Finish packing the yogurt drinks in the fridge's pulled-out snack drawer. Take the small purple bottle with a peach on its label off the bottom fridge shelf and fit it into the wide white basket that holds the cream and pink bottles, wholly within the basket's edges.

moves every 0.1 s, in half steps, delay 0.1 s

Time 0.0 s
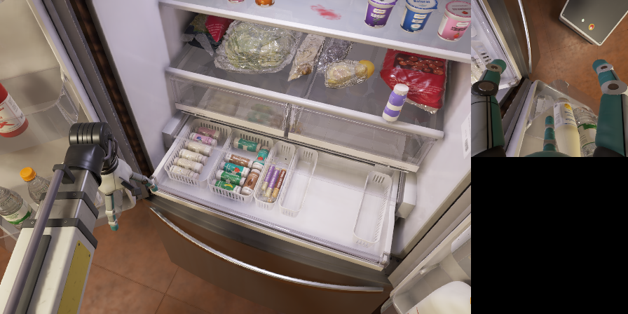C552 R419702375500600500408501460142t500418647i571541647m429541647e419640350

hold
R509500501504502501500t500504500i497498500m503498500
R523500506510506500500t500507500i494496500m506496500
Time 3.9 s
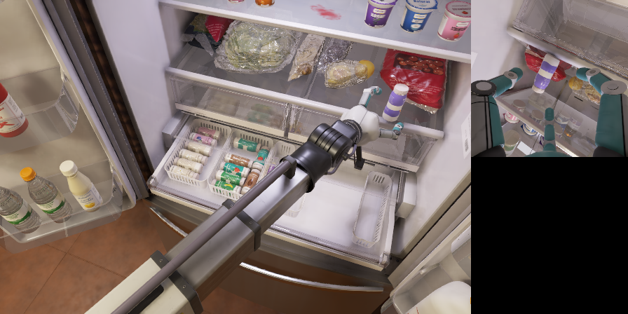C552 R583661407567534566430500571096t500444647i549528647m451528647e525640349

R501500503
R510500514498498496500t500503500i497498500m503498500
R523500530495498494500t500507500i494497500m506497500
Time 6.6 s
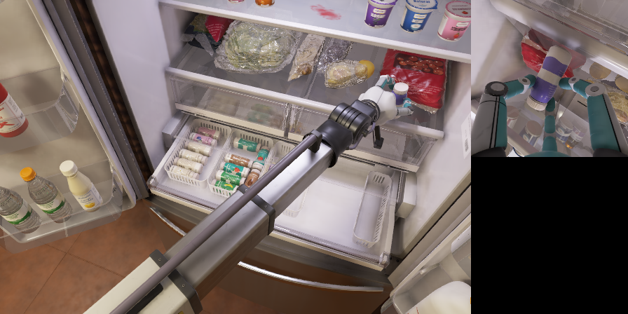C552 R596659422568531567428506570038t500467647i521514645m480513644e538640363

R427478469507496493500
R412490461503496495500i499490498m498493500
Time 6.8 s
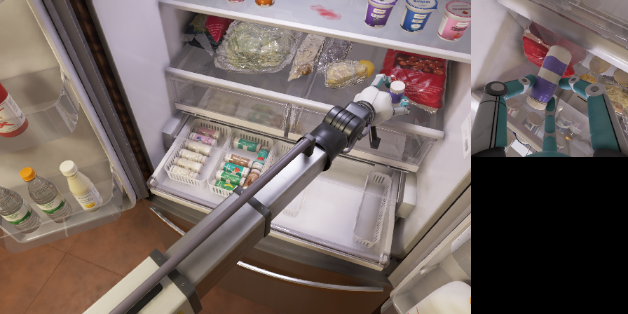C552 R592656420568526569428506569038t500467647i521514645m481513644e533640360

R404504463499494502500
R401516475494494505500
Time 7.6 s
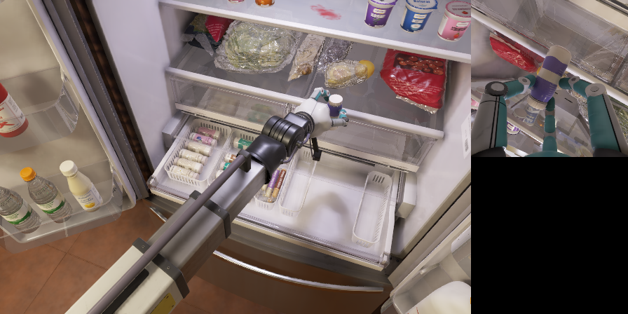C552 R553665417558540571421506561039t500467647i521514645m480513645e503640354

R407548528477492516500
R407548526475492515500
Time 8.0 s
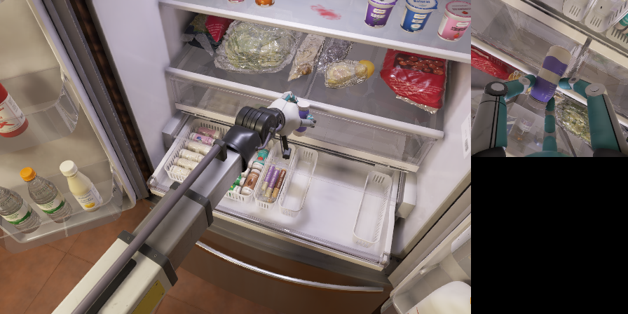C552 R534675423549557566417507556039t500467647i521514645m480513645e491640361

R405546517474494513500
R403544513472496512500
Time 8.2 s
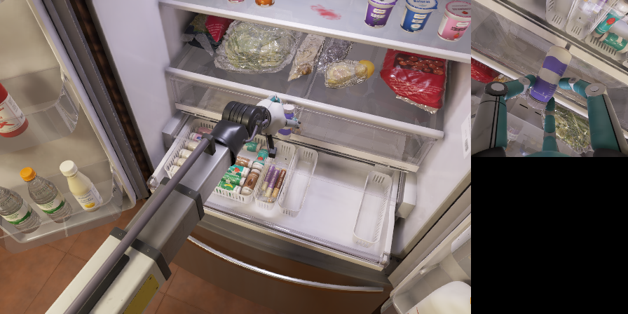C552 R524680425545565562416508553039t500467647i521514645m480513645e486640366

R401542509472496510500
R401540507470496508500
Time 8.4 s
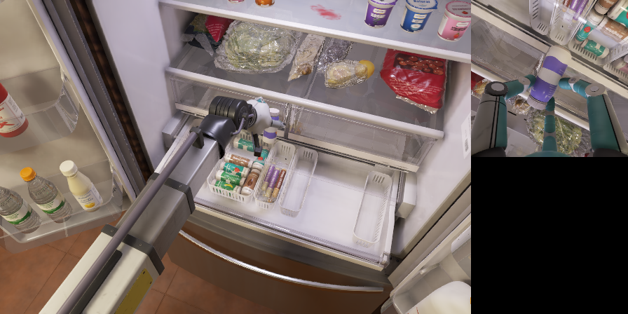C552 R514684426541572556414509551039t500467647i521514645m480513645e479640370

R400536501467498509500
R402532498468498507500
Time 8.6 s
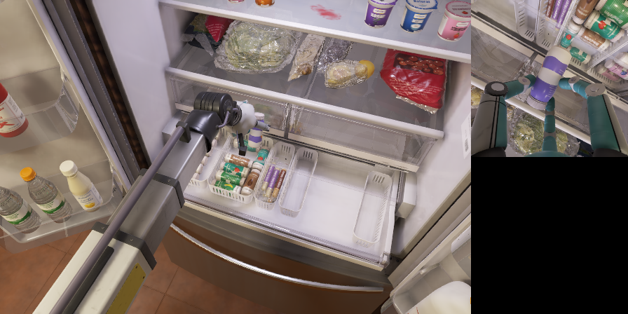C552 R504689427538579548414512549039t500467647i521514645m480513645e472640374

R410526493471500507500
R422520493475500505500
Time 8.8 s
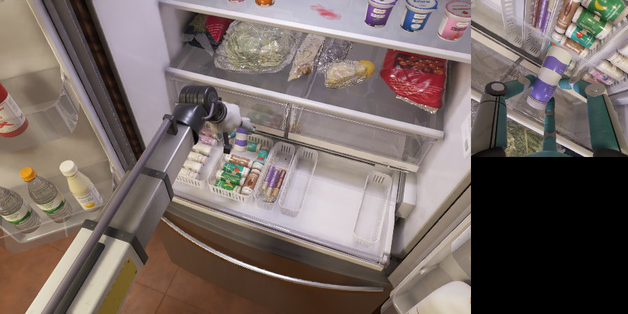C552 R491693426536586537413516546039t500467647i521514645m480513645e461640381

R444514493482500502500
R463508494487500501500
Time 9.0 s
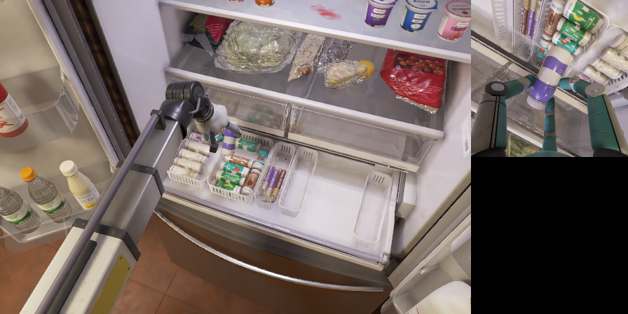C552 R484695425534589530413519545039t500467647i521514645m480513645e456640384

R481504496
R493502500496500502500
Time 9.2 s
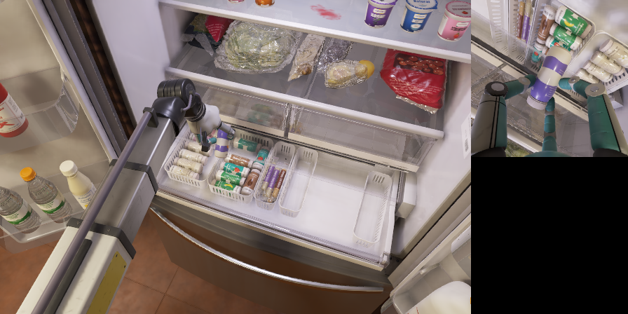C552 R481695425535590527413520545039t500467647i521514645m480513645e455640384

hold
hold
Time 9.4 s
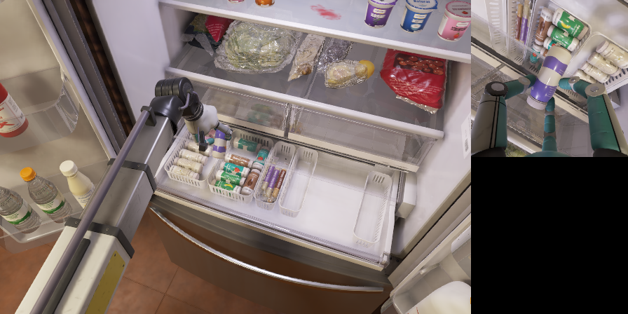C552 R480696424534590526413520545039t500467647i521514645m480513645e454640385

hold
hold
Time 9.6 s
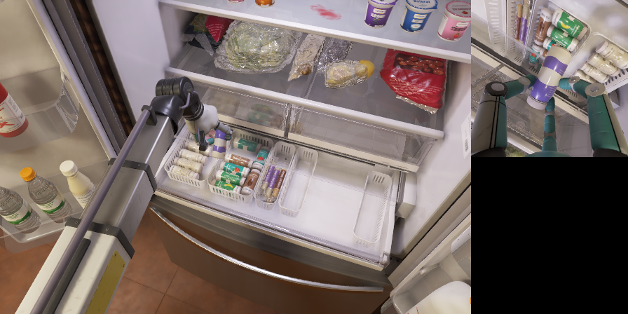C552 R480696425534591526413520544039t500467647i521514645m480513645e454640385

R482498505501504498500
R462496510501506496500
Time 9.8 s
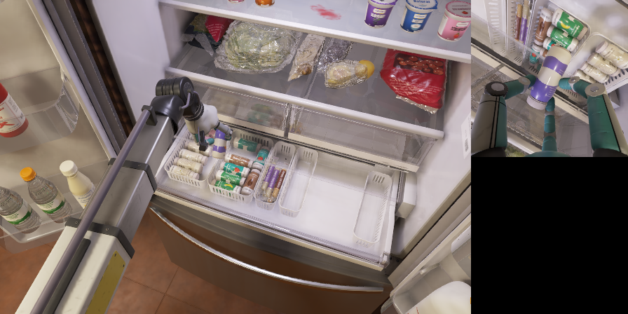C552 R480696425534591526413520544039t500467647i521514645m480513645e454640385

R438494516502510494500
R433492517503512492500
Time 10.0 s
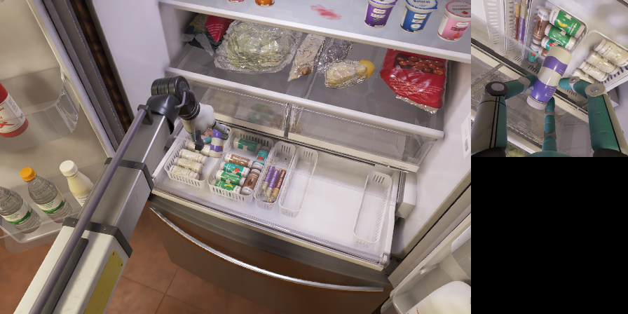C552 R477695426535590525414521546039t500467647i521514645m480513645e451640386

R442494513505510493500
R460496509502506497500
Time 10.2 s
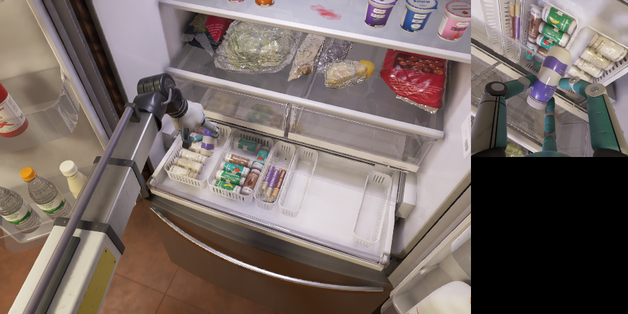C552 R470695427539589525417522550039t500467647i521514645m480513645e443640388

R481498504
R493498503
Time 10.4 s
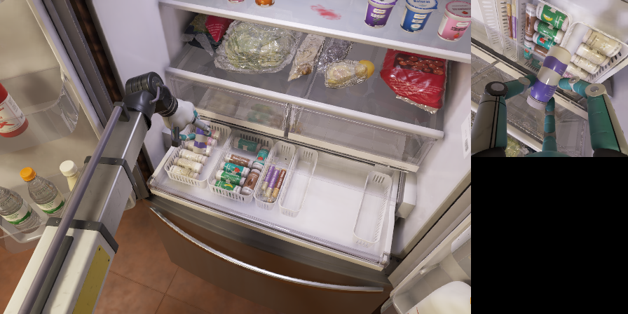C552 R466694428541588525418523553039t500467647i521514645m480513645e438640389

R500500500500500500500
hold
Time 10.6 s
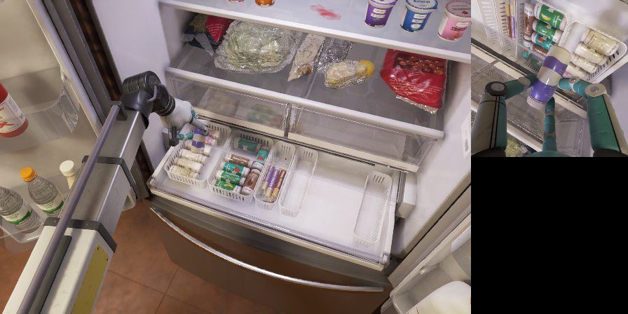C552 R465694429541588524418523553039t500467647i521514645m480513645e437640389

hold
hold
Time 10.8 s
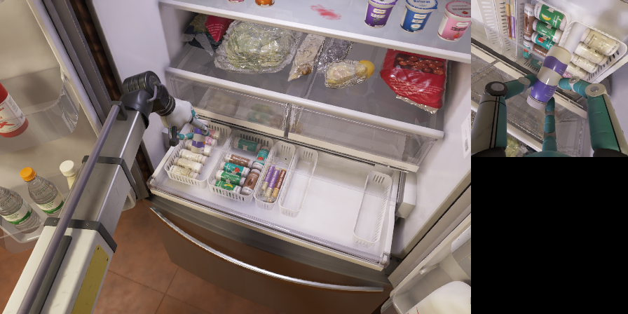C552 R465694429541588524418523553039t500467647i521514645m480513645e437640389

R500502500
R500510500e497512501
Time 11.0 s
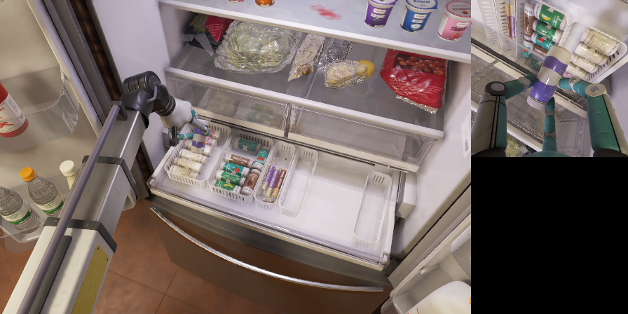C552 R465694429541588524418523553039t500467647i521514645m480513645e437640389

R500524500e497526501
R500538500e499538502
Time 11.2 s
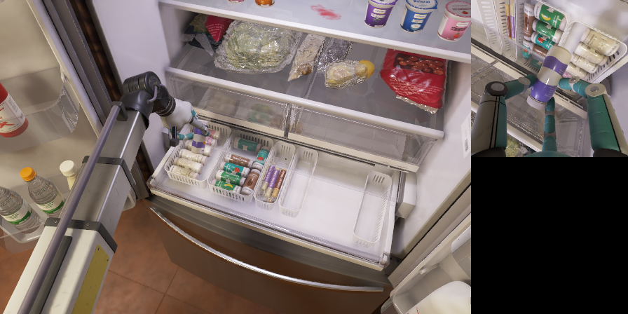C552 R465695429541588525418523553039t500467647i521514645m480513645e437641389

R500550500e501544503
R500560500e504548505
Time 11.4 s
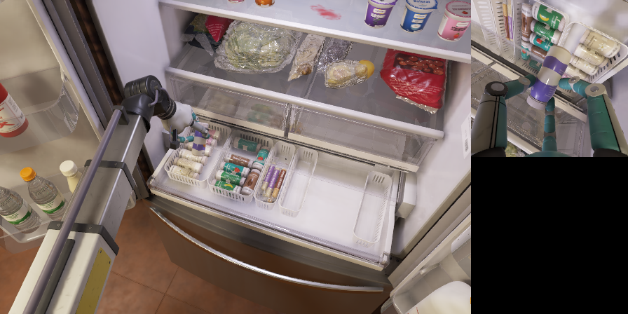C552 R465698429541588525418523553039t500467647i521514645m480513645e437644389

R500560500e504548505
R500556500e502546501
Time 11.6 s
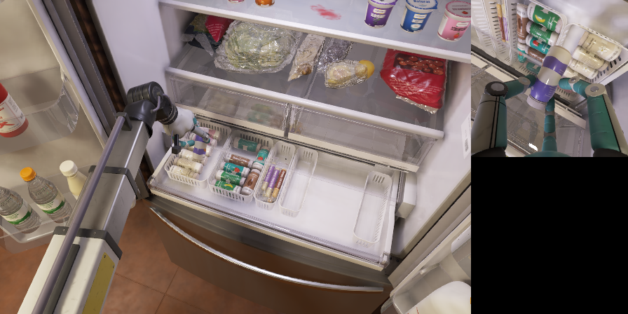C552 R465704429540588524418523553039t500467647i521514645m480513645e438649390

R498556499e500546500
R500554500e498546499
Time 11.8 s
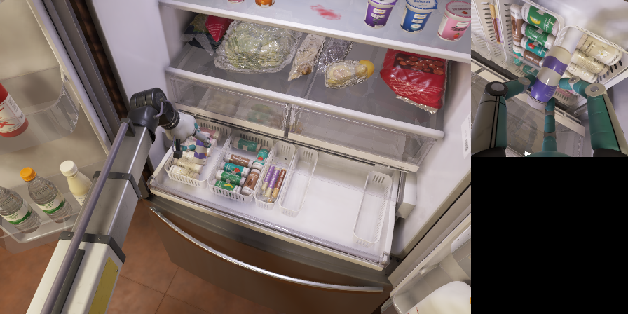C552 R465709429540589524418522553039t500467647i521514645m480513645e438654390

R500556500e499546502
R500556500e499546502
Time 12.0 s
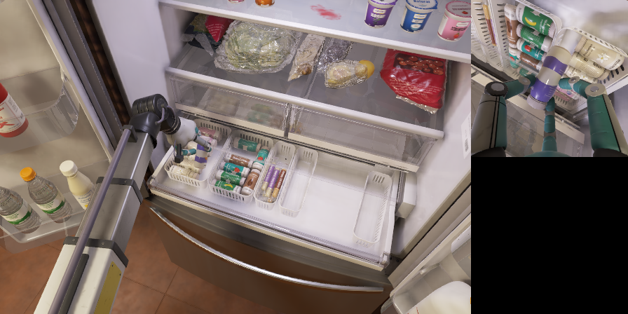C552 R465714428540589524418522553039t500467647i521514645m480513645e438659390

R500556500e499546502
R500556500e500546500
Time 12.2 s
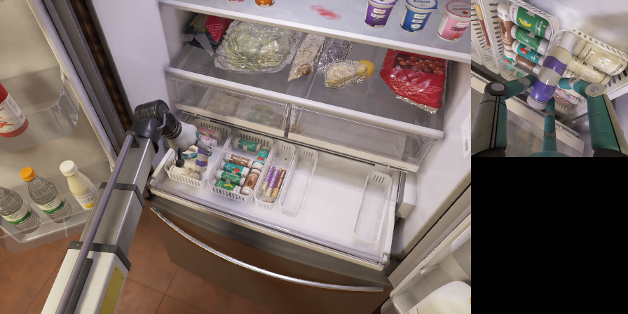C552 R465719429540589524418522553039t500467647i521514645m480513645e438664390

R500554500e500546500
R500552500e498546499
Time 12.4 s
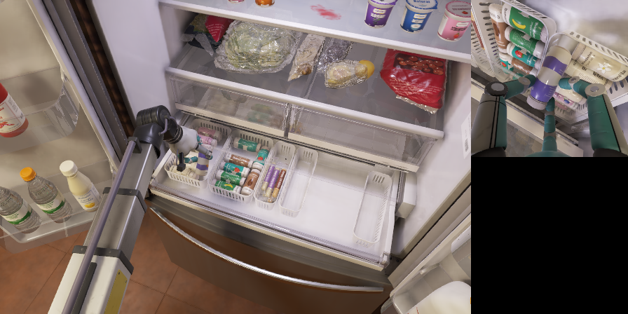C552 R465724429540589524418522553039t500467647i521514645m480513645e438669390

R500546500e494546498
R500536500e492540497
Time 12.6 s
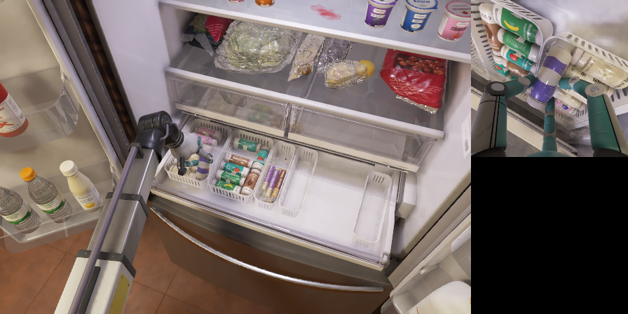C552 R465729429540589524418523553039t500467647i521514645m480513645e438674390

R498520499e497522498
hold
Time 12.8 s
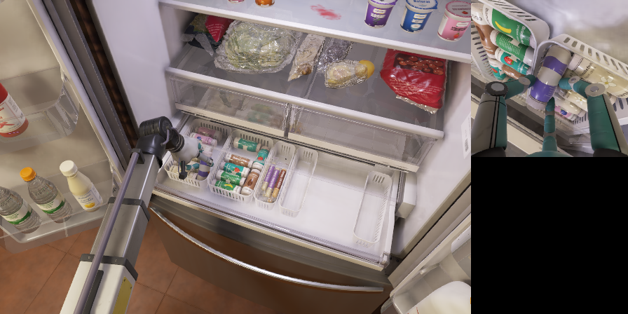C552 R465733429541588524418523553039t500467647i521514645m480513645e437679390

Ri493494496m507495496
R500500500
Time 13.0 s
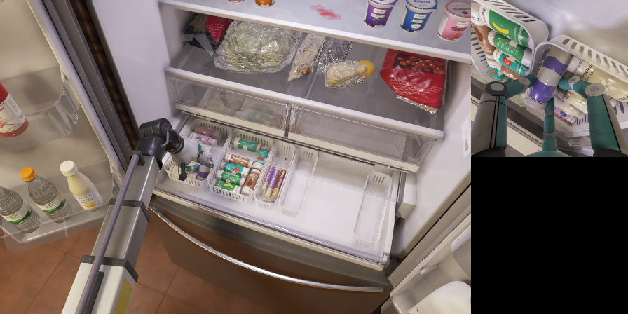C552 R465734429541588525418524553039t500467647i520514645m479512645e437680390

hold
Rt500512497i495494498m505495498
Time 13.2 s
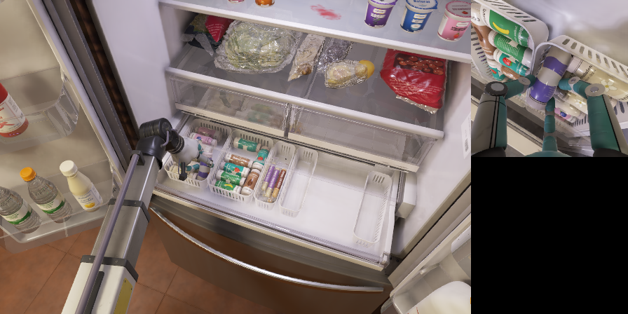C552 R465734429541588524418524553037t500467646i519514645m481513645e437680390

Rt500505499i498497499m502497499
Rt500499500i501500500m499500500
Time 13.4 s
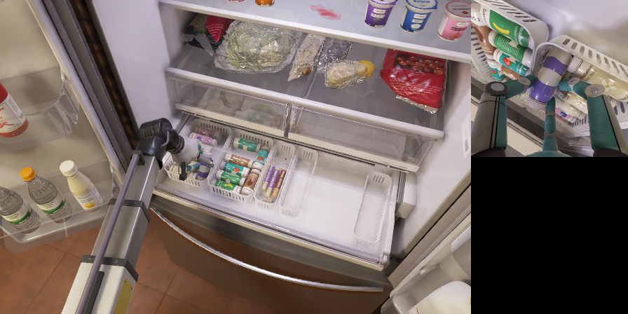C552 R465734429541588524418524553037t500467646i518515644m481513644e437680390

Ri502500500
R498500499503500499500t500499500m499500500
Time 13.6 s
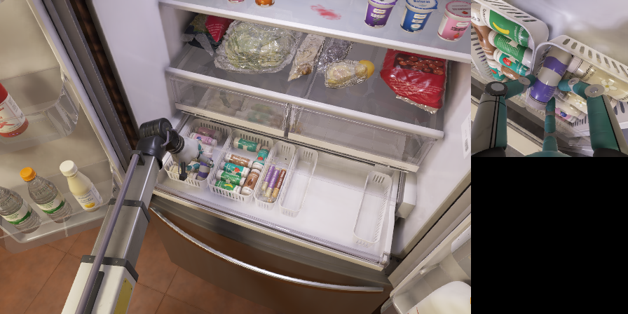C552 R465734429541588524418524553038t500466647i518515644m480513645e437680390

R498498499i502501501m499500500
R498498499503500499500t500499500i503501501m498501500
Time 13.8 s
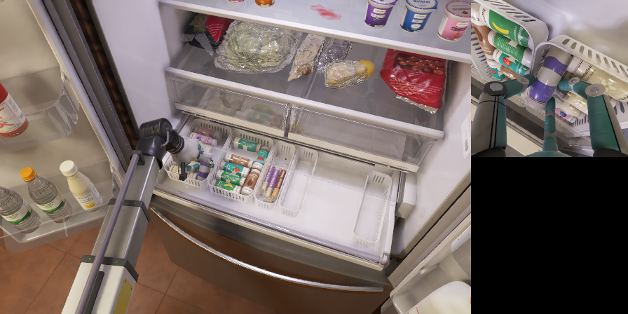C552 R465734428541587525419523553040t500465647i519515644m480514645e437680389

R496494499504500498500t500496500i505503501m496502500
R494492498507500497500t500496500i504502500
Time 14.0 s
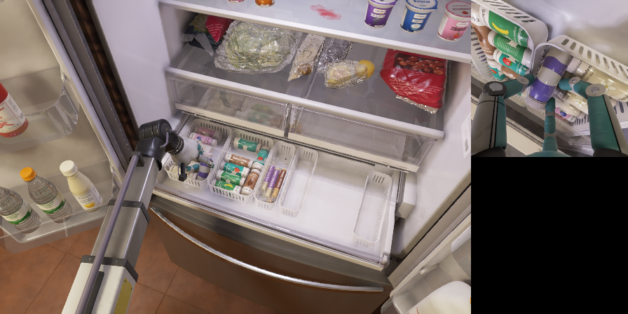C552 R465734428542587526419523553041t500464647i520515645m479514645e437680389

R496494499507500497500
Rt500500499i505502501m495502501
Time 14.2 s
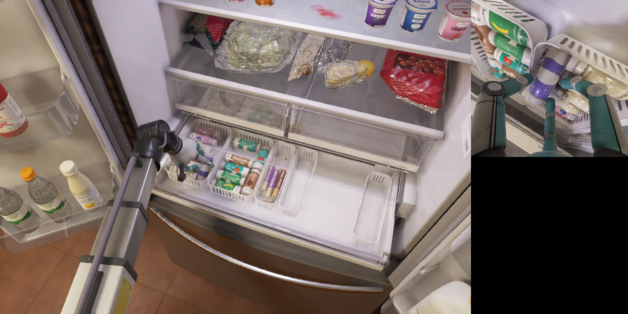C552 R464733428542586527419523554047t500461647i523517645m477515645e436680387

R500500500t500502500i506501501m494502501
Rt500503500i506501501m494502501
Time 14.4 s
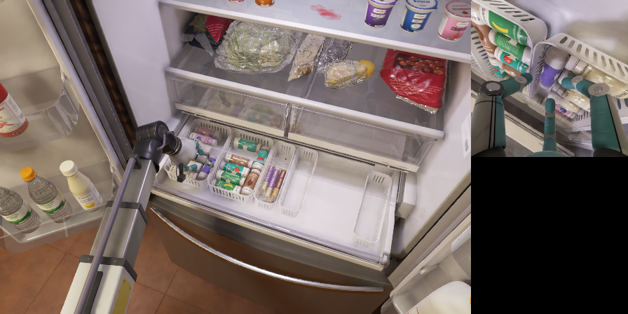C552 R464732428543586529419522554050t500461647i525517645m475516645e436680387

hold
R500496500i503500501m497501501
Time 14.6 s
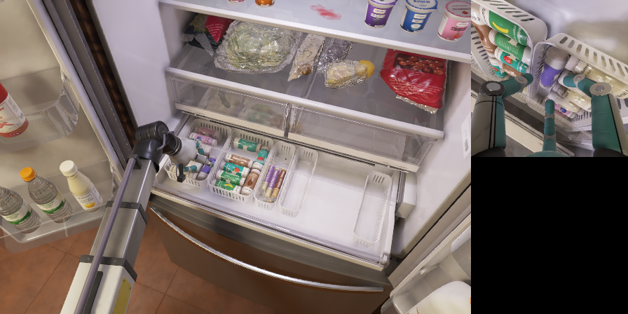C552 R464732428543586529419522554054t500462647i529518646m471517646e436680387

R500486500e500486500
R500470500i501500500e500470500
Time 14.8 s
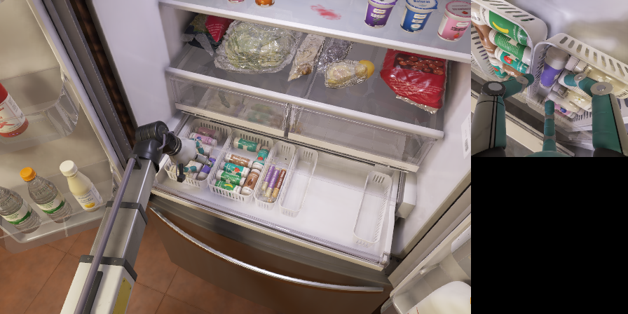C552 R464732428543586529419522554055t500464647i530518646m470518646e435679387

R500454500e498458499
R500442500e495452497
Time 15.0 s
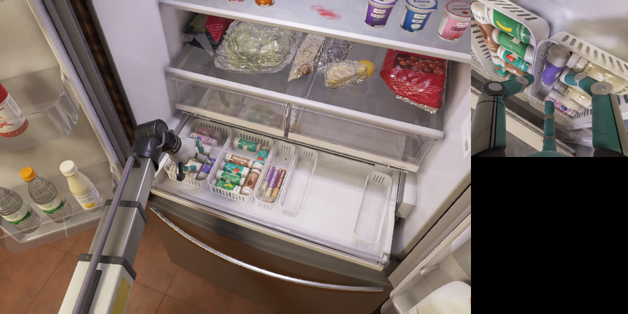C552 R464730428543586529419522554056t500464647i531518647m469518647e435677387

R500440500e495452497
R500442500e497454498
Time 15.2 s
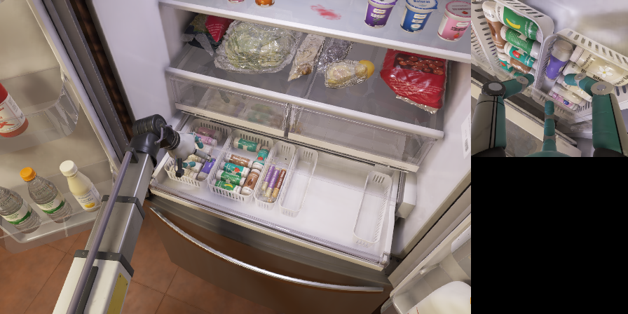C552 R464724428544585529419523554056t500464647i531518646m469518647e435672386

R500444500e498454499
R500444500e498454499
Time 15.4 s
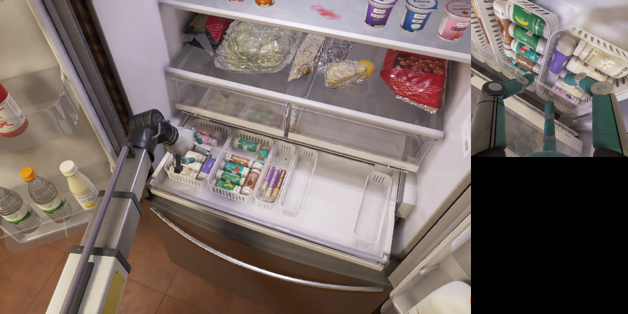C552 R464719428544585530419523554056t500464647i531518646m469518647e435667386

R500444500e497454501
R500446500e499454502
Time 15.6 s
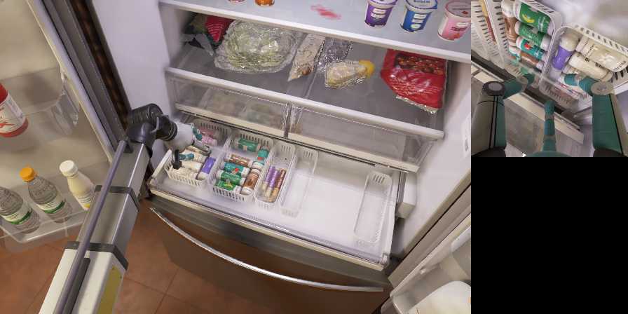C552 R464714428544585530419523554056t500464647i531518646m469518647e435662386

R500448500e499454502
R500454500e502454504
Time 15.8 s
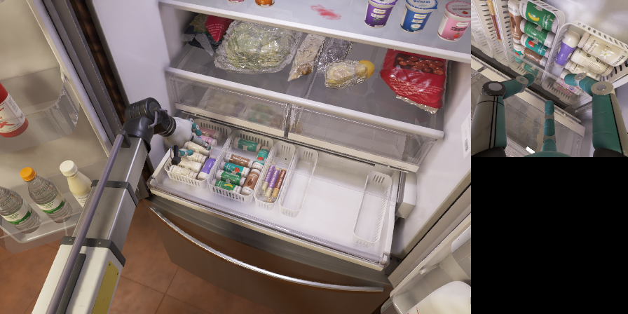C552 R464709428544585530419523554056t500464647i531518646m469518647e435657386

R500468500e504464505
Re503484502
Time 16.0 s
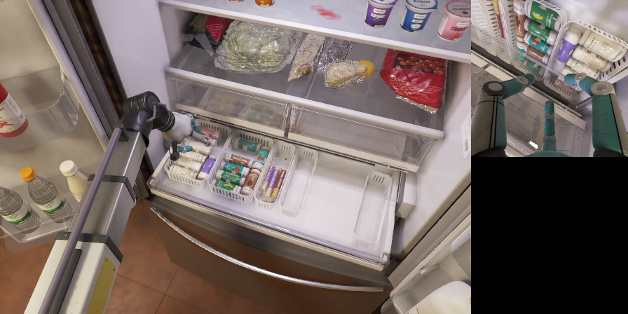C552 R464704428544585529419523554056t500464647i531518646m469518647e435652386

R500498500
hold
